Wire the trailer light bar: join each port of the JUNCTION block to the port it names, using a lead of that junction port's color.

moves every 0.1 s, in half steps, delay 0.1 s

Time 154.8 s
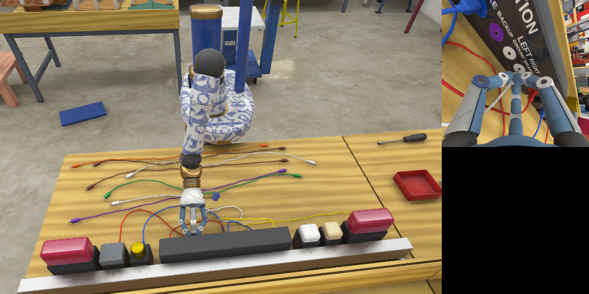C546 R484729374508555417417458464003t500488646i503502642m489508646e494620456

R500500489
R503500490
R502500489t500509495m509489493
R502500489500500500500t500511495i498499499m511488492
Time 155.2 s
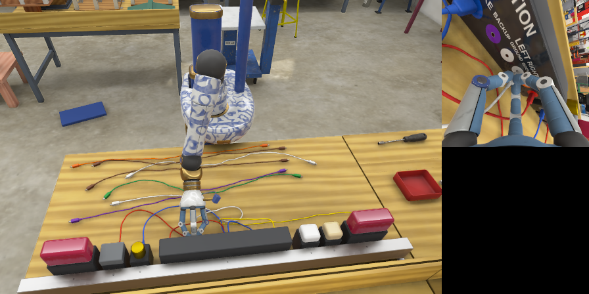C546 R484729372508555417417458464003t500488646i503501642m489507646e495621455

R501502491t500512494i496498498m513488491
Ri496497498m514487491
hold
hold
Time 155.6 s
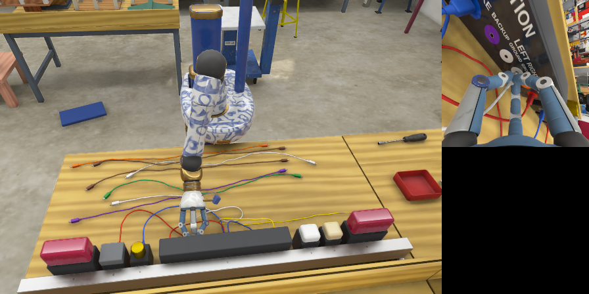C546 R484729371508556417417458464003t500488646i502501641m489507646e495621455

R501500497t500506497i498499499m507493496
R500500500t500501500i500500499m501500500
R500500500t500499500i501501500m499500500
Rt500498500i502501500m499500500
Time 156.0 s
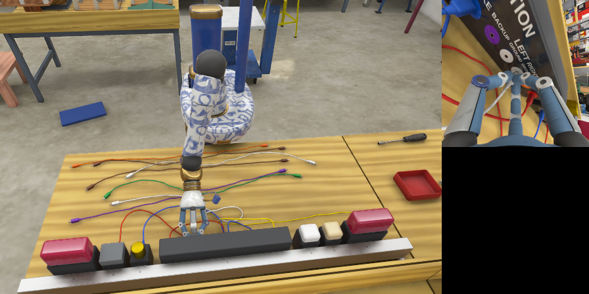C546 R484729371508555417417458464004t500487646i503501642m488508647e495621455

R499500498500498500500t500498499i503501500m498500499
R499500503t500497499i503502500m498501499
R497506514500498500500m497501500
R494512525500498500500t500501501i505504505m501499501
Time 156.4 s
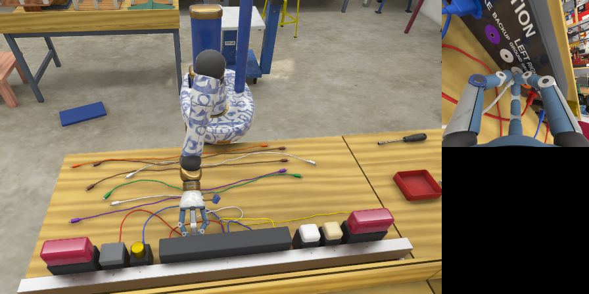C546 R484729372509555417417458463010t500484645i505503641m486509646e495621455

R496508518i504503505m502498501
Rt500503501m503497500
Rt500504501i498499502m505497500
R500498500t500505500i497498500m505497500
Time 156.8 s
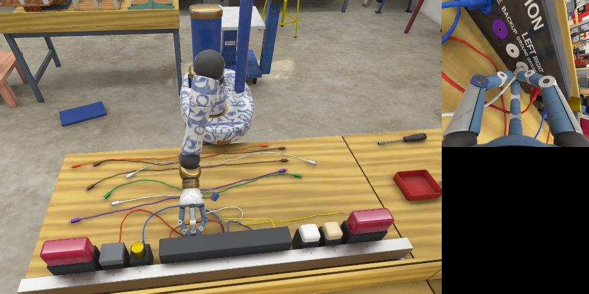C546 R483731375509555417417458463011t500486646i510506646m487507647e494621455

Rt500505500i496497500
Rt500501500i500500499m505497500
R499496498t500511494i486492491m514492491
R500494494t500523486i472484478m527484478
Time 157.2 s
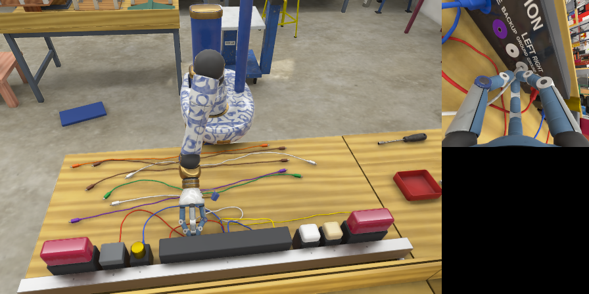C546 R483731375509555417417458463006t500488648i508505647m491505648e494621455

R502496487t500525484i471483476m529483475
R505498483i473484477m529484476
R506500481t500525483i471483474m532482472
R506500481t500527481i469481470m535481468
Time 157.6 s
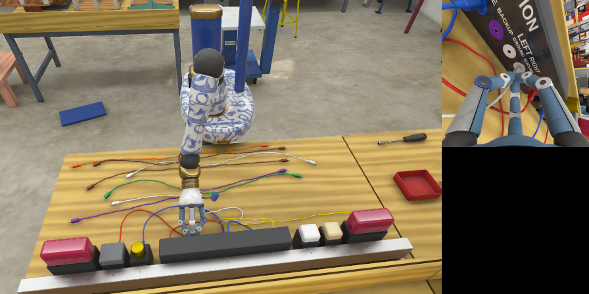C546 R483730374509556417417458463001t500491646i505504645m490505647e494620456

Rt500528480i468481468m536480466
R504502488
hold
hold
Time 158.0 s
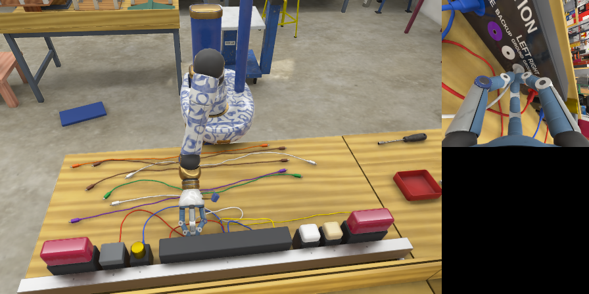C546 R483729373509556417417458463001t500491646i504503645m490505647e494620456

R504504488
R505506485
hold
hold
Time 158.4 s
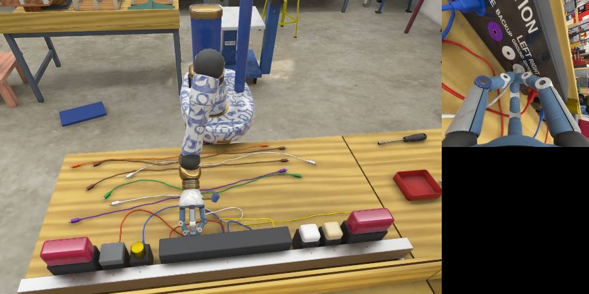C546 R483730373509556417417458463001t500491646i504503645m490505647e494621455

hold
R502502493t500525483i472483473m533482470
R499500498t500511492i487492488m519491485
R498498501t500493499i507503499m499502496
R498494505t500487501i515508501m491506499
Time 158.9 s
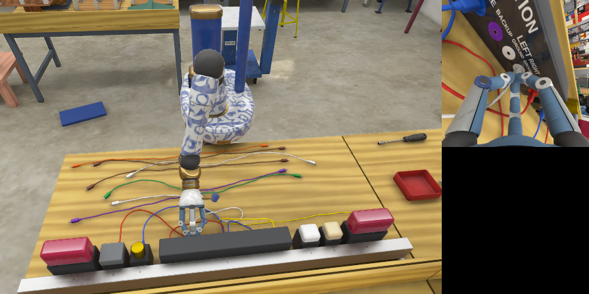C546 R483730373509555417417458463001t500490645i504504645m490505647e494621455

R499476520t500486502i517509503m489507500
R496458536t500491502i512507503m490506502
R491450558t500497501i505502501m496502501e500448547
R489450576t500501500i501500500e499444556
